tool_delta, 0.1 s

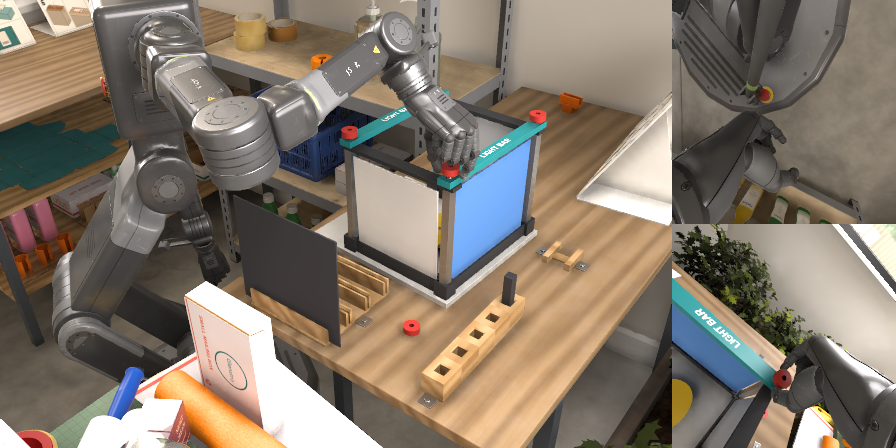R 157 559 978, 2 100 -1, 82 -2 -57, 16, tips 14 25 124, 15 68 126, 7 43 64, -9 41 57, -22 40 52. L -419 1241 1624, -10 68 73, -30 -72 63, 27, tips 15 -17 124, 15 -76 126, 7 -44 74, -10 -40 66, -21 -39 59. Base. Camera 1629, -3 56 83, 100 5 0

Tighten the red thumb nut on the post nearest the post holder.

R498499500500501446503t500499500i500502500m500500502r500499501l501500501 L501500500500500500499t500500500i500501500m500500500r500500499l500500500 B500500500
